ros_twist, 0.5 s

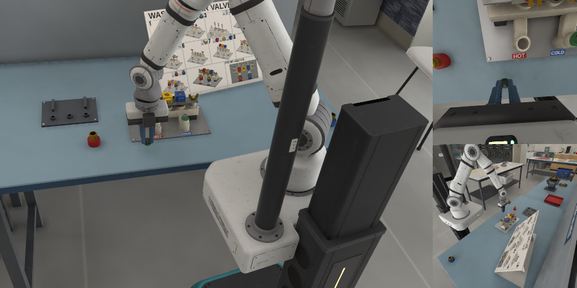R 355 306 48, 0 1 -100, -12 -99 -1, 13. Base. Camera -607 564 893, 68 -34 -65, -38 -92 9

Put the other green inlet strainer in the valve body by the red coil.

twist: {linear: {x: 0.127, y: -0.083, z: 0.048}, angular: {x: 0.00, y: 0.00, z: 0.00}}
gripper: {position: 0.000}
cmd_vel: {linear: {x: 0.000, y: 0.000}, angular: {z: 0.000}}
